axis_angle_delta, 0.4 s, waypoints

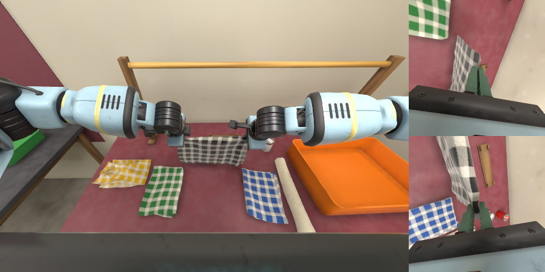R 503 -174 1029, 54 -1 -84, 84 0 54, 13. L 510 93 1031, 51 -2 -86, 86 -2 51, 2. Base. Head 0 45. Camera 114 0 1430, 71 0 -70, 0 -100 0

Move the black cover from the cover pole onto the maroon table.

right position: -12.5 0.5 -10.0; rotation: 0.98 0.21 -0.06 0.5; gripper: 0.8
left position: -12.4 0.6 -10.0; rotation: -0.97 0.22 0.08 0.5; gripper: 0.4
base: 0.0 0.0 0.0
